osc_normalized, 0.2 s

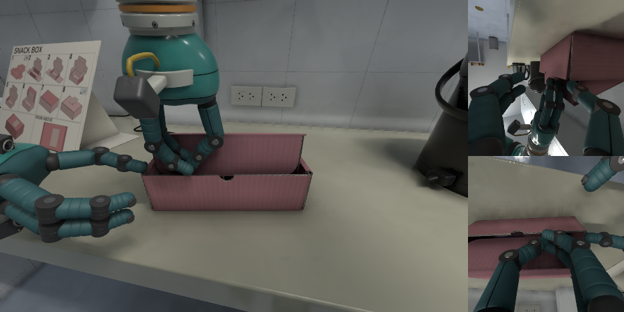R 414 61 97, 22 1 -98, -1 100 1, 0, tips 0 -3 143, 12 2 146, -12 3 144. L 377 131 84, 25 -92 -30, 97 25 3, 66, tips 0 42 145, 12 -41 146, -12 -41 147. Base. Head 0 27. Camera 198 0 216, 89 0 -46, 0 -100 0

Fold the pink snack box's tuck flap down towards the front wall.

[-0.042, 0.001, 0.022, 0.000, 0.000, 0.000, 0.99, 0.000, 0.000, 0.000, 0.000, 0.000, 0.000, 0.000, 0.000, 0.000, 0.000, 0.000, 0.000, 0.000, 0.000, 0.000, -0.08, 0.000, 0.000, 0.000, 0.000, 0.000, 0.000, 0.000, 0.000, 0.000, 0.000, 0.000, 0.000, 0.000, 0.000]
